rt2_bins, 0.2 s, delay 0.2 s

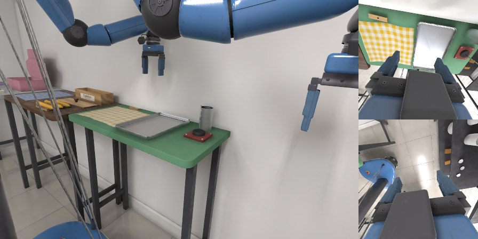R 281 -689 192, 0 0 -100, 0 -100 0, 94. L 532 14 234, 0 0 -100, 0 -100 0, 94. Camera -129 -643 289, 77 56 -30, 60 -80 5

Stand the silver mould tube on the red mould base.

0 142 147 126 128 123 126 0 128 128 128 128 128 128 0
